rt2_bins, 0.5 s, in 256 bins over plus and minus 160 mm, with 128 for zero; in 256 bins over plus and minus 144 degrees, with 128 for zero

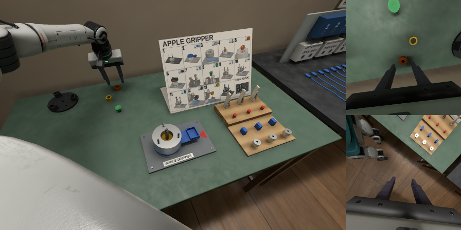R 401 -330 309, -1 0 -100, 96 -28 -1, 57. L 573 573 51, 19 17 -97, -68 74 0, 56. Base. Camera 140 35 512, 59 29 -76, 44 -90 0

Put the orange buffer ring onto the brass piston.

0 128 128 128 128 128 128 141 128 129 120 128 128 128 143 128 128 128
